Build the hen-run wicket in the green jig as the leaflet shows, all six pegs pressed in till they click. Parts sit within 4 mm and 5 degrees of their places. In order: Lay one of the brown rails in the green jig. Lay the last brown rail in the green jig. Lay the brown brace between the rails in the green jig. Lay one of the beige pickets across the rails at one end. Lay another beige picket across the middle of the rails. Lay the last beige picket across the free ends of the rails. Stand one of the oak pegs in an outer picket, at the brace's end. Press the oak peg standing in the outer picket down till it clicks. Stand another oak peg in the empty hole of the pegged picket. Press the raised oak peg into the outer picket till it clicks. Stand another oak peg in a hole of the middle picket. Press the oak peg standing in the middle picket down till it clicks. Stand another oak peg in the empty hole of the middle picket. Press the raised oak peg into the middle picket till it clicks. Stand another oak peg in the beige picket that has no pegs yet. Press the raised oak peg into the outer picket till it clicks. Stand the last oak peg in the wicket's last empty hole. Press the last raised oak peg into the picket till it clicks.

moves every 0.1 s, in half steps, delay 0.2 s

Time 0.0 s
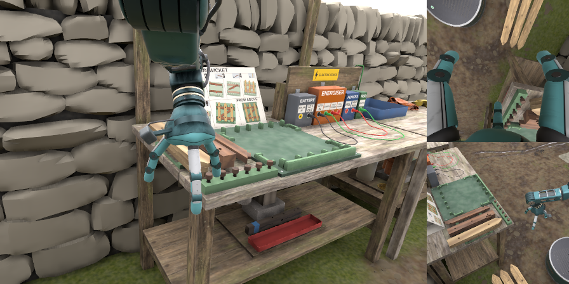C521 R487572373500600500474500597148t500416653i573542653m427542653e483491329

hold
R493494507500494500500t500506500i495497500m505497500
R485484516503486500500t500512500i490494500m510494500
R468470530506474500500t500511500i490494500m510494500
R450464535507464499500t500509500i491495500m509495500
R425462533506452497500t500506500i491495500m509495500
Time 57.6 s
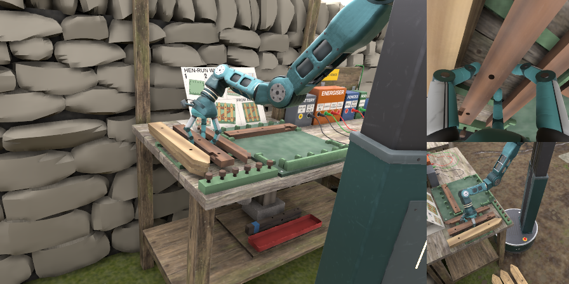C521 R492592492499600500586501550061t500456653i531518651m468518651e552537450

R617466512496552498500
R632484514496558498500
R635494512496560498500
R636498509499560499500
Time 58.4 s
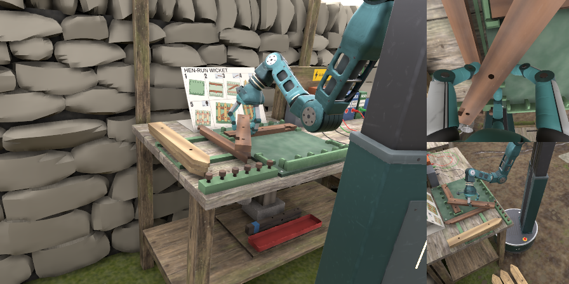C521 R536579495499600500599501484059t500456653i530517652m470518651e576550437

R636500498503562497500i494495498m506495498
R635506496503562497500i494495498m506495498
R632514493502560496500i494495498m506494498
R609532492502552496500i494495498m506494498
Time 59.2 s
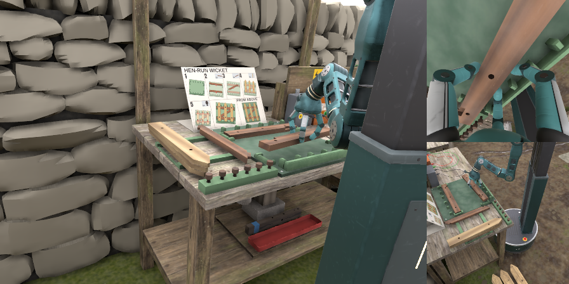C521 R586585493500600501557501418059t500456653i530517652m470518651e587555418

R503508500i495494498m506494498
Ri495494498m506493498
Ri495494498m506493498
Ri495494498m505493498
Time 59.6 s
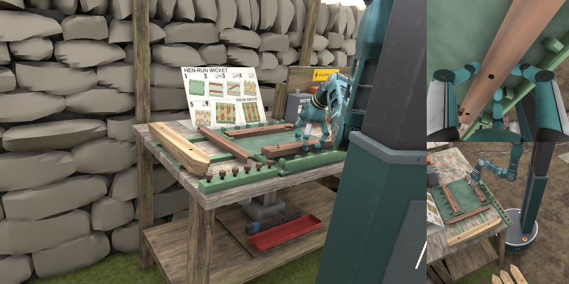C521 R590590492500600500551500414059t500456653i530517652m470518651e587555415

Ri495494498m505493498
Ri495494498m505493498
Ri495494498m505493498
Ri495494498m505493498
R500500497i495494498m505493498
R500504494501502501500i495494498m505493498
R499508496i495494498m505493498
R499512499i496494498m505493498
R500514500i496494498m505493498
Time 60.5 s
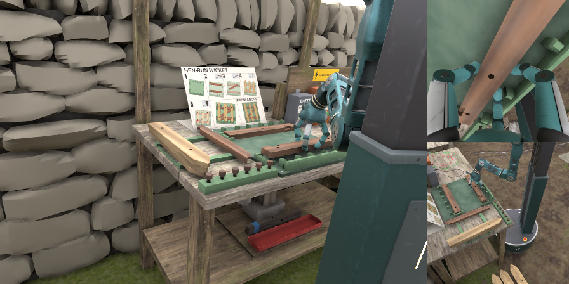C521 R589591492500600501551501414059t500456653i530517652m470518651e587555415

R500516500i496494498m505492498
R500512500i496493498m505492498
R500508500i496493498m505492498
R500504500i496493498m504492498
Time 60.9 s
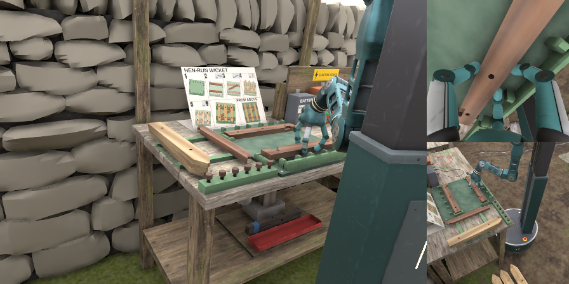C521 R589593492500600501550501414059t500456653i530517651m470518651e587555413

Ri496493498m504492498
Ri496494498m504492498
Ri496494498m504492498
Rt500510498i497495499m503494499
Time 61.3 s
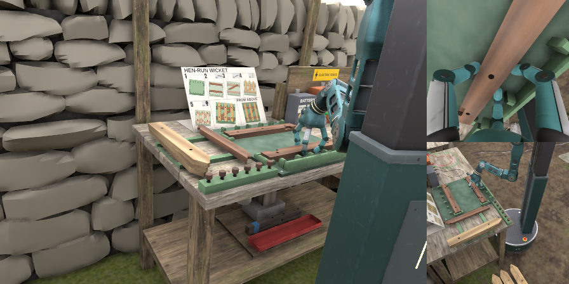C521 R589595492499600501550501414059t500456653i530517651m470518651e587555413

Rt500503500i499498500m501498500
Rt500499500i501500500m499500500
Rt500499500i501501500m499501500
R500500500t500499500i502501500m498501500
Rt500498500i502501500m498501500
Rt500495500i507504500m493504500
Rt500494499i511506500m488507500
Rt500497500i509505501m491505501
Rt500501500
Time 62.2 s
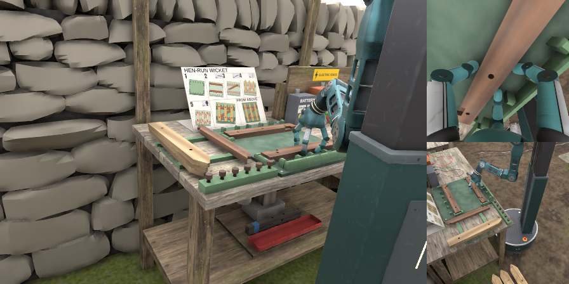C521 R589595492499600501550501414068t500451653i534519652m466520652e587555413

Rt500503500
hold
R500496500500498500500
R494482500501494499500
R490464501501488499500
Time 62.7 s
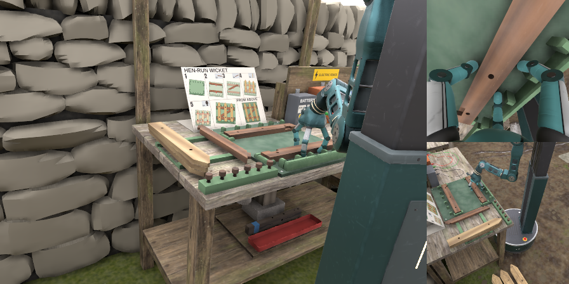C521 R589595492499600501550501414082t500450653i542524652m457525653e587555413

R479442500500476500500
R464430503500464500500t500503500i498499500m502499500
R434442511500450500500t500505500i496498500m504497500
R407464520497440500500t500505500i496497500
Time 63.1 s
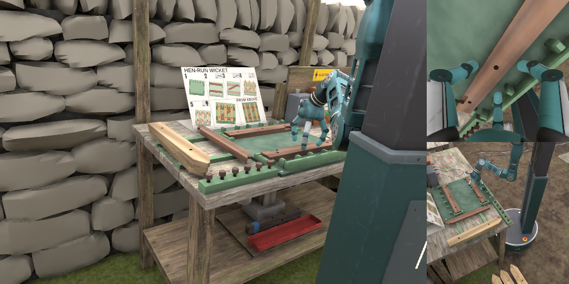C521 R586586492500600502561502420082t500451653i542524652m457525653e587555415

R387486525494436500500t500501500i499500500m501500500
R377498526497436500500t500504499i495497499m505497499
R374504526499436501500t500502500i498499500m502499500
R374506523499436501500t500503500i496498500m504498500
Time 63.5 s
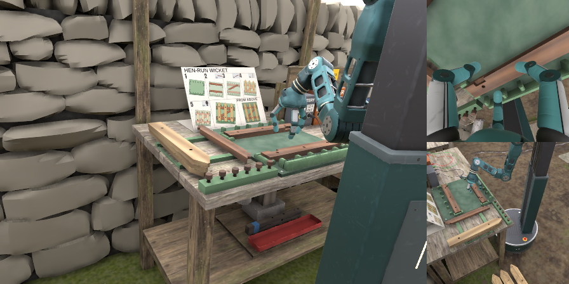C521 R567580496500600500588500452074t500455653i539522652m460523653e586553427

R373506521499436501500t500500501i501500500m500500501
R372506520500436503500t500499500
R373506518501436501500m499500500
R376508516501436501500
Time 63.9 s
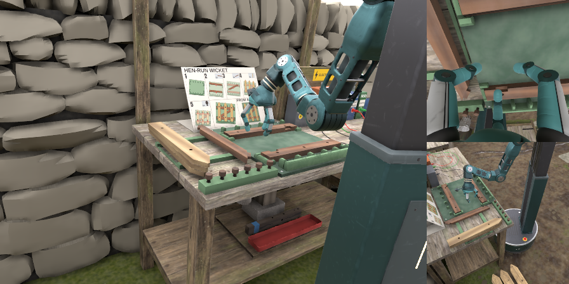C521 R541581500501600500600499496068t500458653i536521652m463521653e578549440

R393514511500442503500
R416520506500452503500
R447524505500466503500
R470524503501476501500
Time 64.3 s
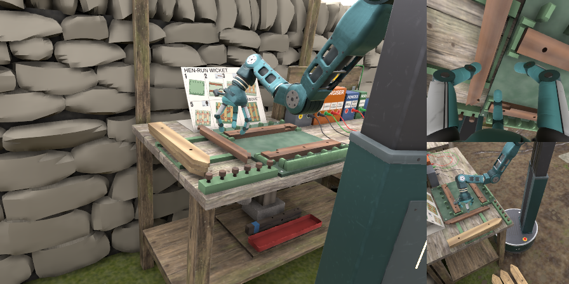C521 R518583503501600500593500538069t500457652i537522652m463521653e565541452

R490516501500488500500
R497506500
hold
hold
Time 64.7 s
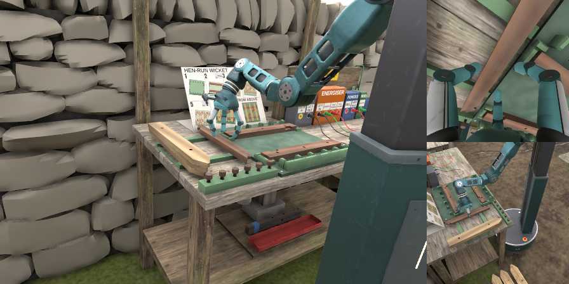C521 R512587503501600500586500551069t500457652i537522652m463521653e560537456

hold
R501504501
R501510501
R501520501
R500526500
R500526500
